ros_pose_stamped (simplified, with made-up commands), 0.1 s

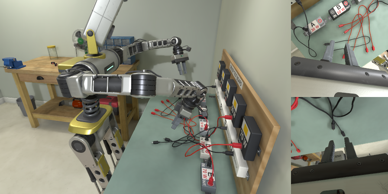R 442 -56 967, -44 -5 -90, 6 -100 2, 27. L 452 390 1083, 31 -31 -90, -72 -70 0, 27. Base. Camera 491 -785 1474, -22 87 -44, 97 24 -3
right_pose: {position: {x: 0.4422, y: -0.0562, z: 0.9671}, orientation: {x: 0.973, y: 0.027, z: -0.228, w: 0.017}}
right_gripper: {position: 0.0268}
left_pose: {position: {x: 0.4521, y: 0.3904, z: 1.0827}, orientation: {x: 0.897, y: -0.380, z: 0.207, w: 0.087}}
left_gripper: {position: 0.0268}
base: {forward: 0.0000, left: 0.0000, turn_left: 0.000}

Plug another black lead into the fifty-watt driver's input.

right_pose: {position: {x: 0.4357, y: -0.0494, z: 0.9462}, orientation: {x: 0.968, y: -0.047, z: -0.246, w: -0.007}}
left_pose: {position: {x: 0.4522, y: 0.3904, z: 1.0826}, orientation: {x: 0.897, y: -0.380, z: 0.207, w: 0.086}}
